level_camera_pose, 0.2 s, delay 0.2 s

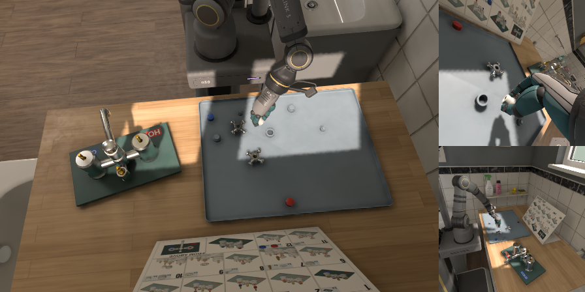R 96 709 401, 0 100 0, -79 0 -62, 6, tips 13 27 105, 13 53 105, 6 38 53. Base. Camera 1600, -3 91 41, 100 3 0
R524677350500600500421500438006t500500500i500500500m500500500 B500500500

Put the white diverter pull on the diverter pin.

R529677333500600500445499417000t502517494i502484494
